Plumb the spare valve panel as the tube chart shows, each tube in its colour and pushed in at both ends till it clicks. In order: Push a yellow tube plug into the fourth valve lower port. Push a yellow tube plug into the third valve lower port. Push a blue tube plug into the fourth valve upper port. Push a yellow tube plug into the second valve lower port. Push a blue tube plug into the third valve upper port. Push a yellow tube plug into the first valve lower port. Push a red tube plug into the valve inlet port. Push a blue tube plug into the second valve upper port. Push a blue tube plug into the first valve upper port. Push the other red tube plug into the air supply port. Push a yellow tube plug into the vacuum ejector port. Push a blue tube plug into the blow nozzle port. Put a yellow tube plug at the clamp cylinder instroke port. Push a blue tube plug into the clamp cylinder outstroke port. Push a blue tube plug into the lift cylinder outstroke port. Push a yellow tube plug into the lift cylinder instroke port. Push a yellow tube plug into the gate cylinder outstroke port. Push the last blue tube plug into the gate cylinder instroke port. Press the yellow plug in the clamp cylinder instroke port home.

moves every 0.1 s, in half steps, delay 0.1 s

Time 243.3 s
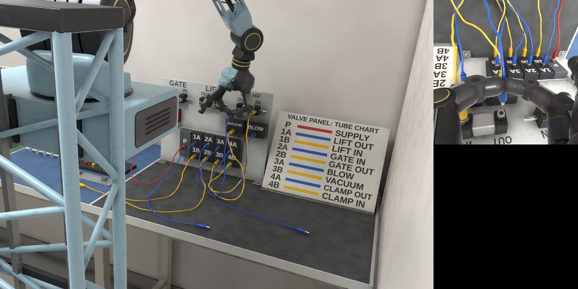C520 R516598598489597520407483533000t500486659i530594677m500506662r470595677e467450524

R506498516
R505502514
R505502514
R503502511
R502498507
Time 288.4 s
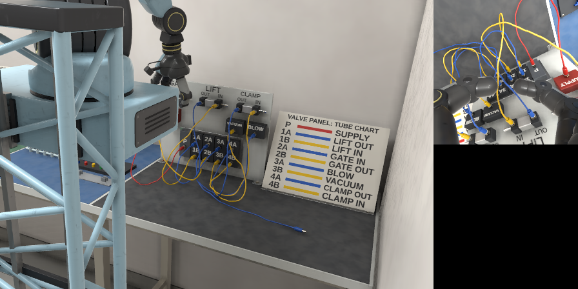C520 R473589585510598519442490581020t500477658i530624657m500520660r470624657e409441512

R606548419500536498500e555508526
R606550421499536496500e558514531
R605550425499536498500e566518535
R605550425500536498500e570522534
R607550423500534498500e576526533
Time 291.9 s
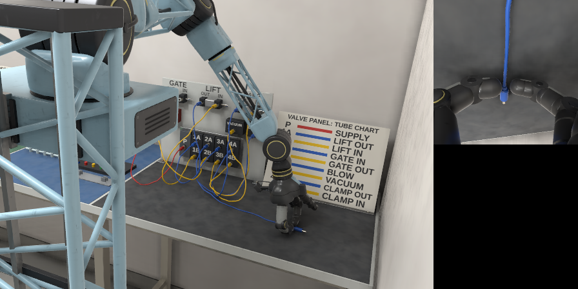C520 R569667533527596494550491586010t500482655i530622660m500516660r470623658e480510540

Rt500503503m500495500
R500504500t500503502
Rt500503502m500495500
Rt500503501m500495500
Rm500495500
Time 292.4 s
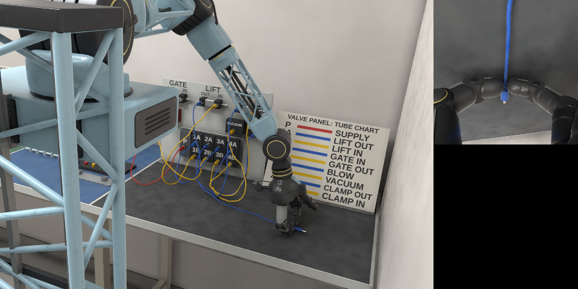C520 R569667533527596494550491586003t500485656i530621661m500511660r470623658e480509540

Rt500503501m500496500
Rt500499501m500499499
Rt500504498i500502498m500490494r500499500
R501498502t500510494i500499501m500482488r500496503
R500488502t500514492i500495504m500477484r500493506
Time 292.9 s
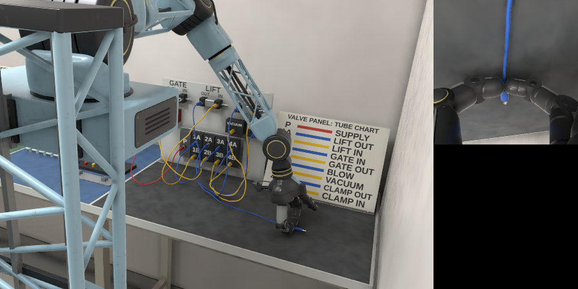C520 R569667533527596494550491586000t500486657i530620661m500508659r470621661e480509540

R500474502t500513493i500493505m500480486r500493505
R500462500t500510495i500491506m500484490r500493505
R500450500t500506497i500492505m500489494r500494504
R500446500i500492505r500493505
R500462500i500492505
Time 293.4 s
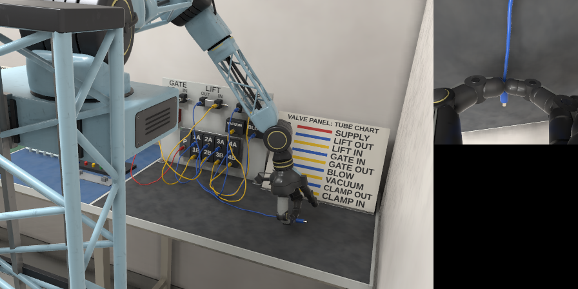C520 R569659533528596495550490586000t500487657i530609669m500507660r470609669e478504540

Ri500492505r500497502
Rt500508496i500494503m500487492r500501499
Rt500507496m500488493
Ri500498501
R496498499500498500500i500497501
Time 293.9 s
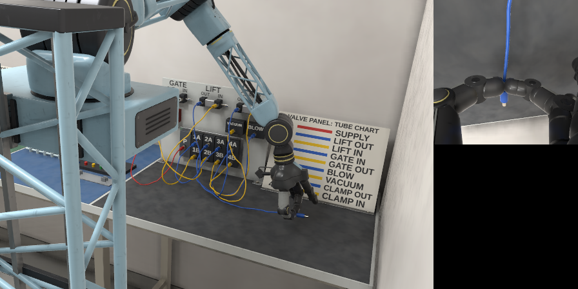C520 R569655533527596494550491586000t500487657i530599675m500507660r470603673e477500540

R475494500500492500500
R448488502500484500500
R417480502501476502500i500498501
R397476502501470502500t500509495m500486491e449446500
R383474500500466502500t500510494m500483489e408462506
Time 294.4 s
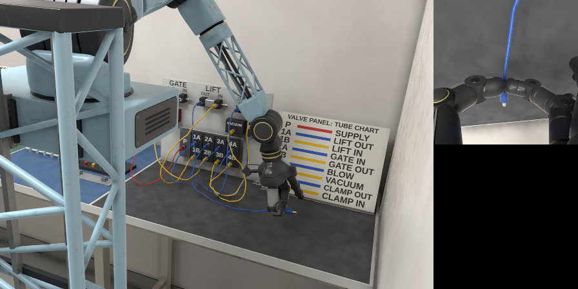C520 R557653534527596499539490592000t500487657i530595676m500507660r470603674e474493539

R374476502499464504500t500512493m500481487e374482510
R368474503499462504500t500513492m500478485
R368472503499462504500t500515491m500476483
R368472503499460504500e363486487
R369470505499460504500e363484479
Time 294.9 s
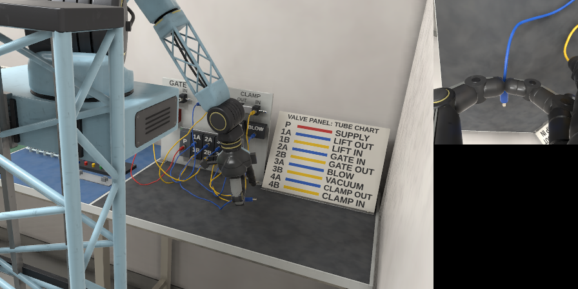C520 R525645535524597507508490599000t500487658i530595677m500507660r470603674e444486540

R369468513499458504500e373476471
R374460527499458504500e392458463
R384454546499456504500e413442458
R394448565497456503500e439430456
R410442581497456503500e467420459
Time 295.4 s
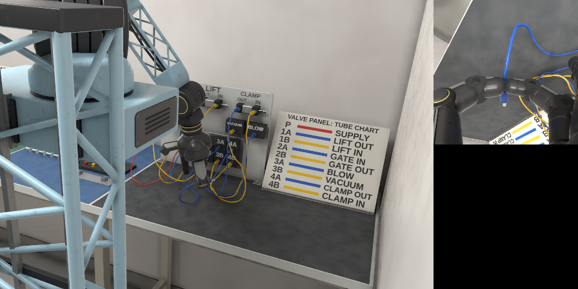C520 R493635542517597515470491595000t500487658i530594677m500507661r470603674e413478533

R425438595497456505500e490420465
R440436603499458506500e503432472
R449434609499460504500e502446476
R453434610497462503500e495460478
R453436610497462503500e486478482
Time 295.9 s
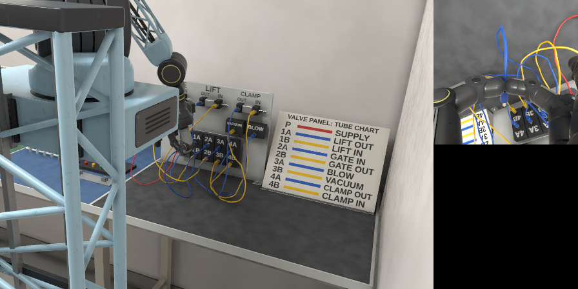C520 R476620567508598517438491578000t500487658i530594677m500507661r470603674e408461524

R453436610498462501500
R453434610500460502500
R452434612500460502500
R455436610497462503500
R466450607498468501500
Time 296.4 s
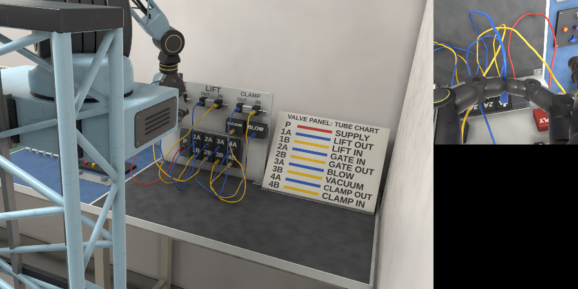C520 R463603595501599516415492552000t500487658i530594677m500507661r470603674e404458521

R482470601500476502500
R502490587501484502500
R514502569
R516508543
R508506518502500500500
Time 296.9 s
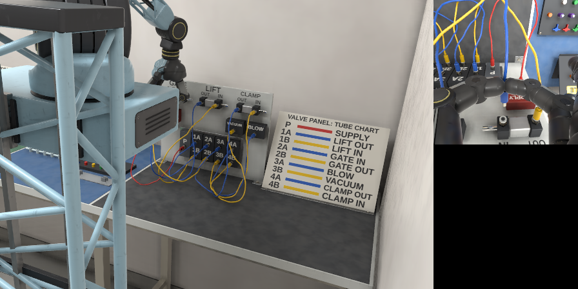C520 R461598617497599514408492538000t500487658i530594677m500507661r470603674e408466526

Rt500514492m500478485
Rt500510494i500498500m500482489r500504497
Rt500507496i500497501m500487493r500504498
Ri500499500
R504494507498500501500i500501500m500487492r500505497
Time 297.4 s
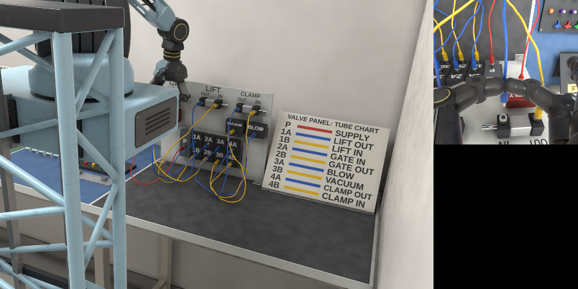C520 R462599618497599515408491538000t500487658i530592677m500507661r470604673e409468528

R510488519495500503500
R515488524
R513494522498500501500
R508498516
R505502514
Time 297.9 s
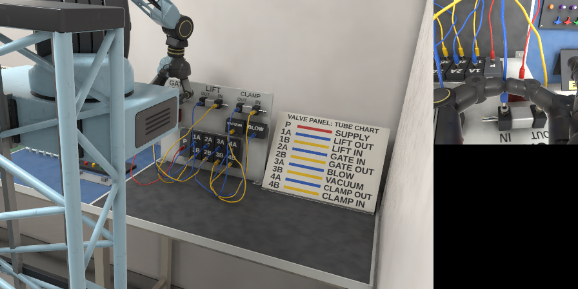C520 R464597623496599512408491538000t500487658i530594677m500507661r470607671e412471530

R503504513
R504502509
R504498507
hold
R503498503t500509495i500501499m500486491
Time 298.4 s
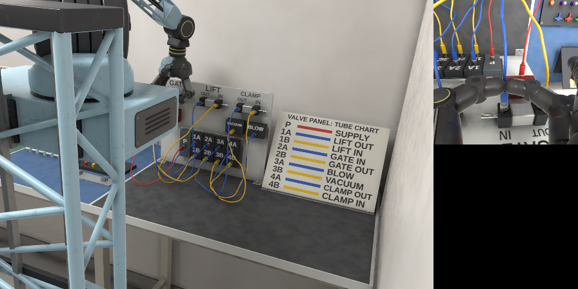C520 R465597625496599512408491538000t500487658i530594677m500507661r470607671e414473531

Rt500510494m500484489r500501499
Rt500512493m500481488
Rt500513492m500479486
Rt500515490m500476483
R504500507504502499500t500516489m500475481
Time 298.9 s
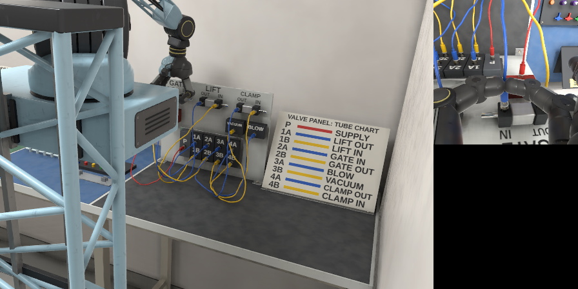C520 R465597625496599512408491538000t500487658i530594676m500507661r470604673e414473531

R507500512511502497500
R508500516512502495500r500504497
R508498518
R510498519502500499500
R510498519
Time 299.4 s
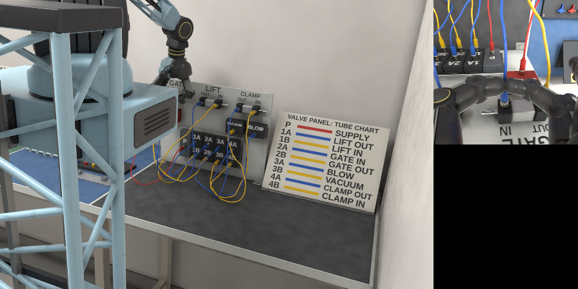C520 R465597627498598518408491539000t500487658i530594676m500507661r470602674e413472531

R505498505
R499498494
R498500489
hold
hold
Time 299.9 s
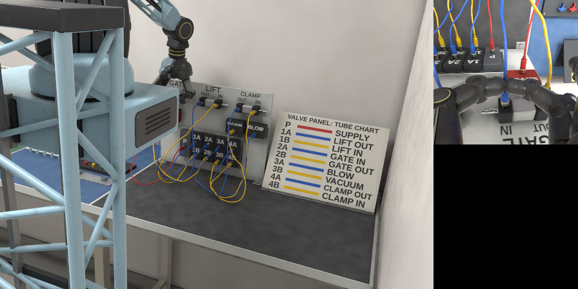C520 R466597627498598518408491539000t500488658i530594676m500507661r470602674e413472530

hold
Rr500506497
Rt500513491i500504499m500479484r500510494
Rt500503496i500516492m500493492r500514490
R499498496t500492500i500518490m500508498r500510493
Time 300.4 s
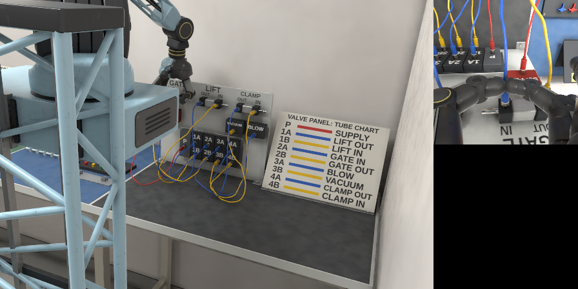C520 R466597627498598518408491539000t500488658i530598675m500507661r470608670e413472530

Rt500490499i500519488m500513499r500513489
Rt500489501i500515489m500514500r500509493
Rt500494500i500511491m500508501r500505496
Rr500505496
Ri500504496m500499500r500503497
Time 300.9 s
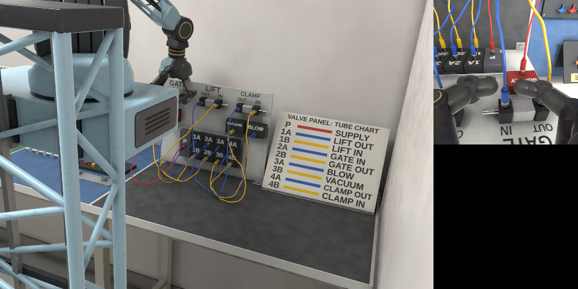C520 R465597626498598518408491539020t500478658i530621660m500521660r470622659e412471530

Ri500504496m500499500
Ri500504496
Ri500505496
hold
R498490491i500503497
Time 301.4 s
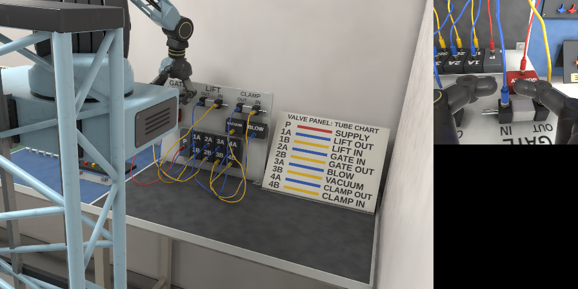C520 R465597626498598518408491539020t500477657i530623658m500520660r470625657e412471530

R493474478
R488452456507500496500
R485434435512502493500m500501500
R494424416517502490500t500496500m500504500
R515426403517502488500t500493500m500508500
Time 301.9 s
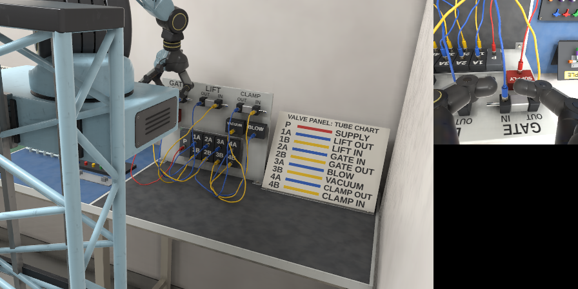C520 R463587617501597524408491538020t500477657i530625657m500521660r470625657e407460523

R535432397518500486500t500490500m500510500e476402420
R544436397517500488500t500489501m500511501e486410422
R545438398517502488500t500488506m500511506e494416424
R547438398519502488500t500488512m500512512e513410421
R546444406517502488500t500489515m500510514
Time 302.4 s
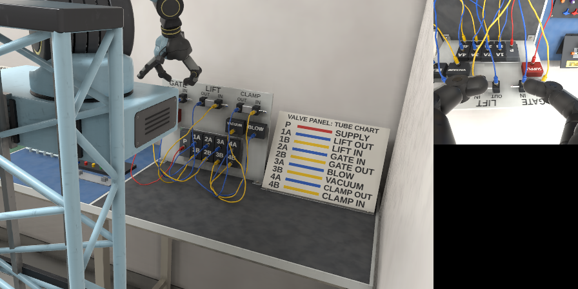C520 R472570591511591540408494538050t500462661i530625656m500536664r470625657e403434503

R534458426513502491500t500490512m500510511
R522474454506500493500t500490507m500510506
R509490482t500490503m500511503
Rm500507501
hold
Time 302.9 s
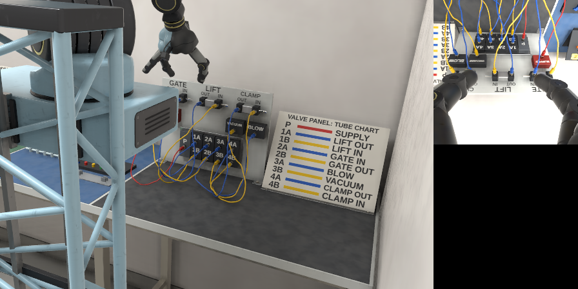C520 R478562578516586548407496537085t500445676i530625656m500554678r470625657e407420490

Rt500498500
Rm500501500
R510504502t500498500m500497500
R529510507495500503500t500502500m500493500
R551516510493500504500t500506500m500490498
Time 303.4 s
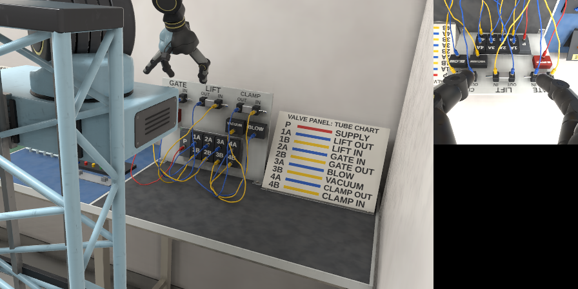C520 R479562578516587547407496537089t500442676i530625656m500554678r470625657e407421490

R565520514490500506500t500509499m500489492
R569522513490500508500t500511495m500489488
R567522510488500507500t500511490m500490485
R567522512488500507500t500511486m500490490
R569524513490500506500t500511486m500490495
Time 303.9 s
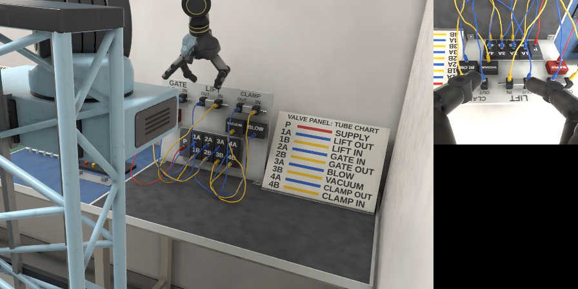C520 R495568581511591539408495538056t500456670i530625656m500536663r470625657e416427502

R569524513490500506500t500510490m500490498
R569522513490498506500t500507495m500490499
R567522514488498507500t500504499m500494500
R567522512488500507500t500503501m500495500
R567524514490500506500t500504501
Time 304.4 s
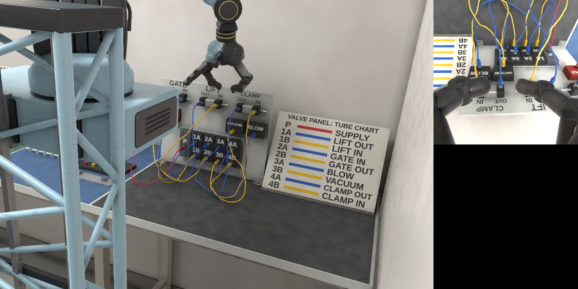C520 R512574584505595530408493538031t500469657i530625656m500523660r470625657e427438515

R567524514490500506500t500504501
R562528517492500506500t500506501
R553530519493500504500t500505500
R540532522495498503500t500502500
R528530521t500501499i500498502m500496498r500498502
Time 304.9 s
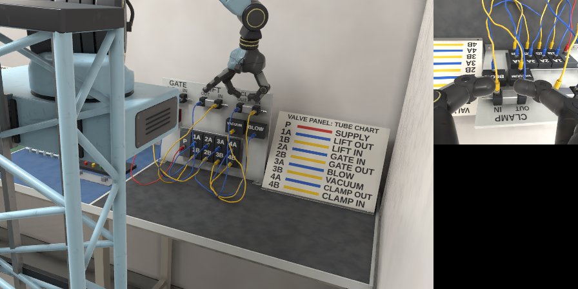C520 R527581589500598522408492538022t500475658i530625656m500520660r470625657e440450526

R521530522500500502500i500500501m500499500r500501500
R515532522m500499500
R513532524t500502500m500502501
R509532523
R505522520i500501499
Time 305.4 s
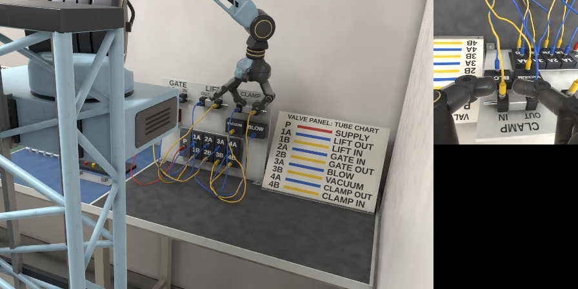C520 R532589594499598520408491538020t500476657i530624658m500519660r470624657e447460531

R504512509
hold
Ri500502498
hold
hold
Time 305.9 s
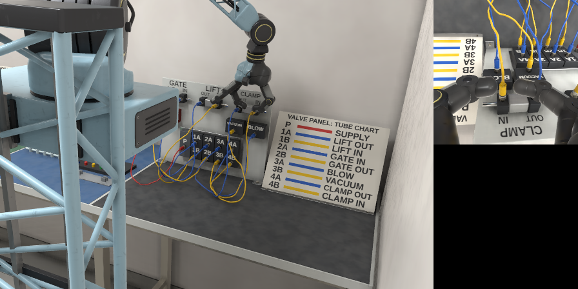C520 R532591596499598521408491538020t500477658i530623659m500520660r470624657e448463533

R504516509
R508532516
R508538516
R503530511
R500516502
hold
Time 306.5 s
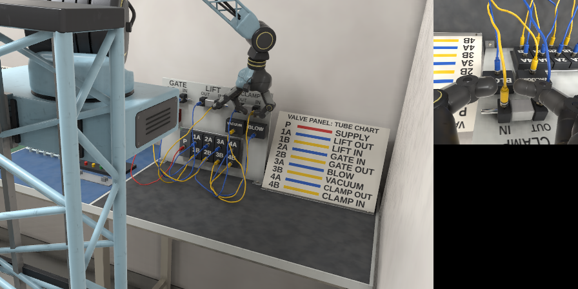C520 R534598599499598521408491538020t500477658i530623659m500520660r470624657e451468535

R502500500
Rt500502500i500502498m500498500
Rt500505500m500495500
hold
Rt500504500m500495500
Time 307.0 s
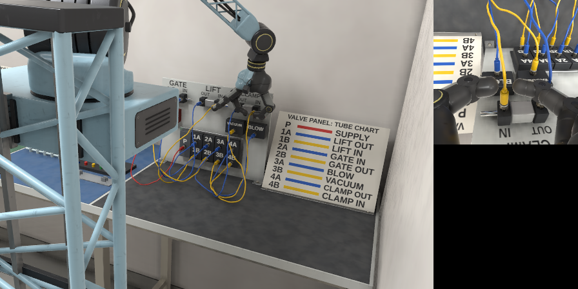C520 R534598599499598521408491538016t500479658i530622659m500518660r470624657e451469535

Rt500503500m500495500
Rt500503500m500495500
Rt500504500m500495500
Rt500504500m500495500
Rt500504500m500495500
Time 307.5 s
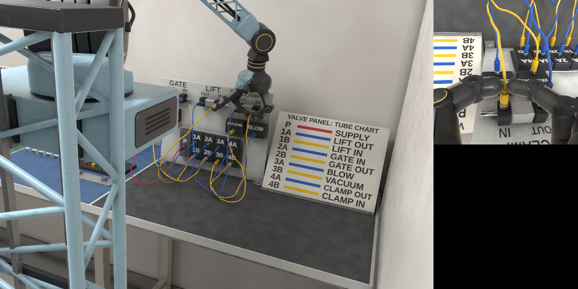C520 R534598599499598521408491538003t500484658i530622659m500511660r470624657e451469535

Rt500504500m500495500
Rt500505499m500494499
Rt500501499m500498499
Rt500507496i500501499m500489494r500498501
Rt500510494i500496503m500484490r500494505
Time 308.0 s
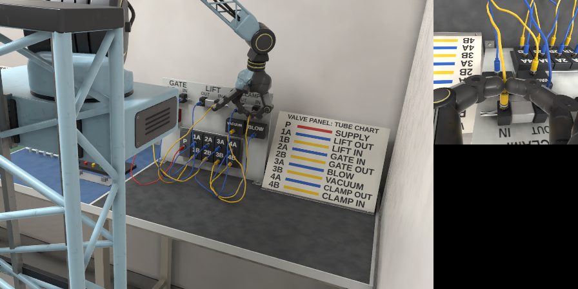C520 R534598599499598521408491538000t500486659i530622659m500508661r470624658e451469535

Rt500508495i500492506m500487492r500491508
Rt500508495i500492506r500492506
Ri500495503r500494504
Ri500499501m500488493r500495504
Ri500501499r500494504
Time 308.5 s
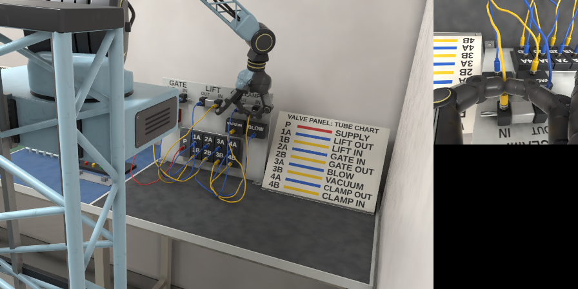C520 R534599599499598521408491538000t500488658i530607671m500506660r470611668e451469535

Rt500508495m500487492r500494504
Ri500502499r500497502
Rt500509495r500498501
Rm500486491
Rt500509494
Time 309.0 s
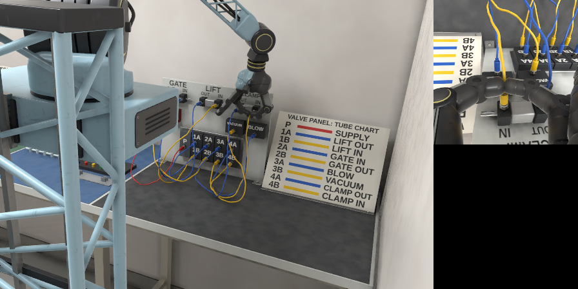C520 R534598599499598521408491538000t500488658i530606672m500506660r470604672e451469535

Rm500485490r500498501
Rt500510494m500484490r500497501
hold
Rm500483489r500497501
R503498505t500511493r500495502
R504498509r500495502
R505498512t500512493m500482488r500495502
R506498516t500513492m500480486
R506500516t500514490m500478484
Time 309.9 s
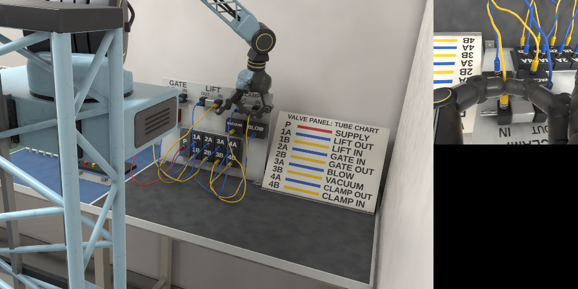C520 R534598600499598521408491538000t500488658i530606671m500506660r470596676e451469535

Rt500514490m500477483
R502498507m500477484
R500498500t500514491
hold
hold
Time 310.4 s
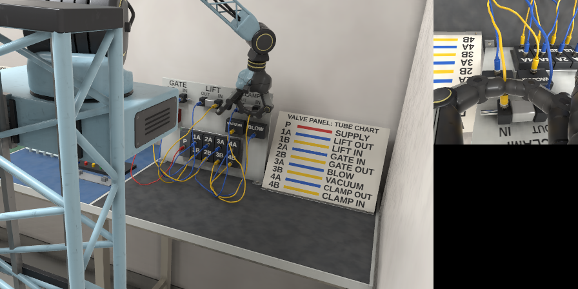C520 R534598600499598521408491538000t500489657i530606671m500505659r470595676e451469535

R500498500i500501499
R499498498
hold
hold
hold
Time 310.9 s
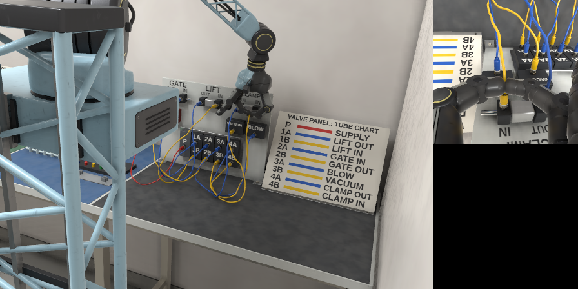C520 R534598600499598521408491538000t500489658i530603673m500506660r470595676e451469535

R500500498
hold
R501498496
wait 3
Rt500512492i500504498m500480486r500503499
Rt500503496i500513491m500493493r500514493
Rt500492500i500519486m500509499r500519489
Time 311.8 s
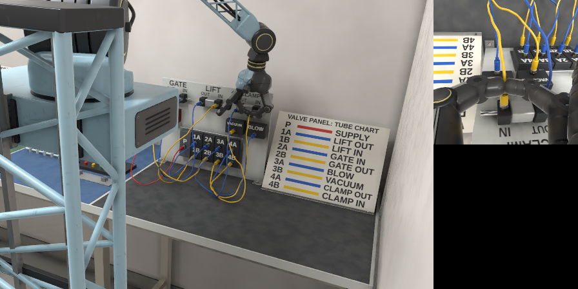C520 R534598600499598521408491538000t500489658i530605673m500506660r470597675e451469535

Rt500489501i500514490m500514500r500521487
Rt500489501i500508493m500515501r500517487
Rt500493500i500505495m500509501r500511491
Rt500498500i500505496m500503501
Ri500503497m500499500r500503497
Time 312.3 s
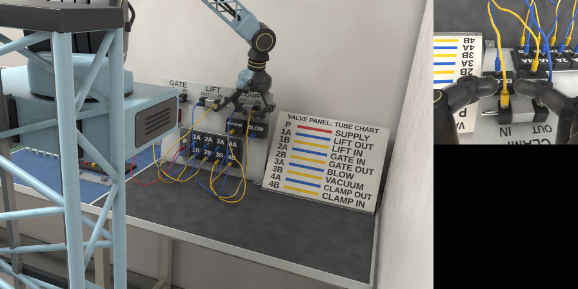C520 R534598599499598521408491538021t500477658i530618662m500521660r470620661e451469535

R500500500i500503497
Ri500505496
Rr500503497
Rr500503497
R498492493i500505496r500503497
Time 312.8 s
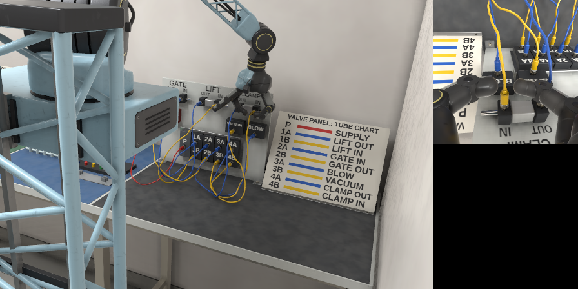C520 R534598599499598521408491538019t500477658i530622660m500520660r470618663e451469535

R493480480500500498500r500503497
R484460463505500497500i500502498r500504496
R474440446510500494500
R458426436514502491500t500497500m500503500r500506495e443400447
R438422432517502490500t500493500m500507500
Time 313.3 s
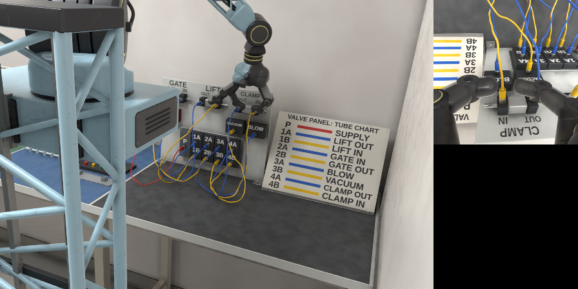C520 R530589591502597526408492538020t500477658i530625657m500520660r470615665e446459531

R423424436517502488500t500490500m500510500
R416426440517502488500t500488500m500511500r500505496
R413428442517500488500t500488505m500511505r500505496
R413430444517500490500t500488510m500512510r500505496e438406399
R424440451513502491500t500489513m500510513r500504496
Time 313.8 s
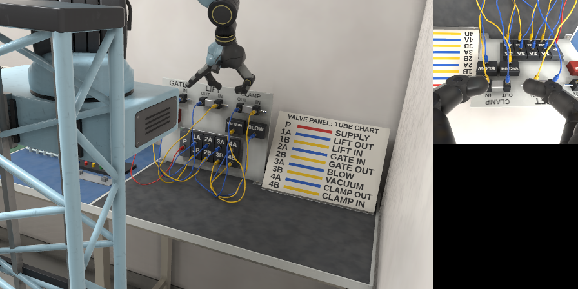C520 R510570576512590542407495537049t500463661i530625657m500535663r470621660e430430510

R441456463510502494500t500490513m500509512
R466476479505500495500t500492509m500508508
R490492491t500495504
R500498500
hold
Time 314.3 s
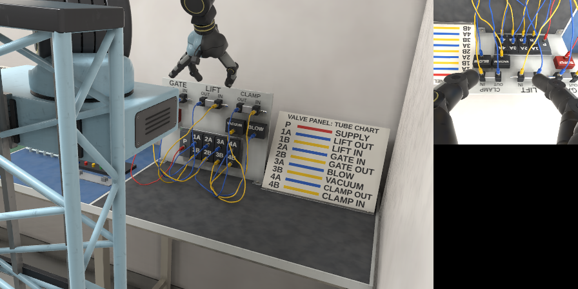C520 R500562569517586547407497538077t500449676i530625657m500549678r470624657e421418494

hold
Rt500499500
Rt500499500
R499500504
hold
R500498502
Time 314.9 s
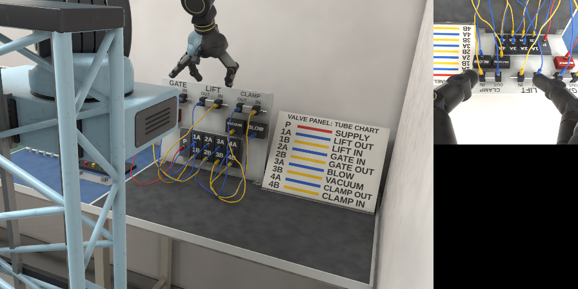C520 R500562570516587547407497538078t500448676i530625657m500550678r470624657e422418494

hold
hold
hold
hold
hold
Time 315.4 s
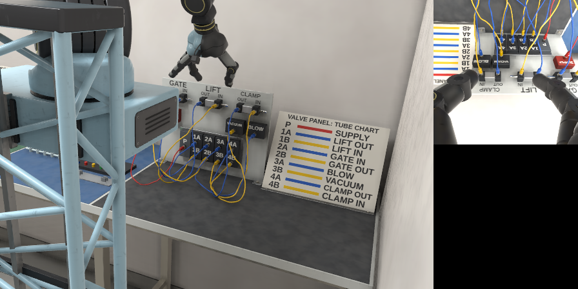C520 R500562570516587547407497538078t500448676i530625657m500550678r470624657e422418494

hold
hold
hold
hold
hold
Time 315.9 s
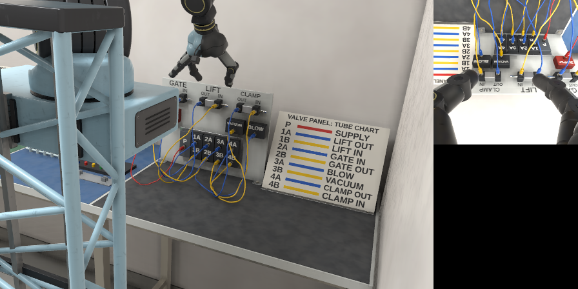C520 R500562570516587547407497538078t500448676i530625657m500550678r470624657e422418494

done
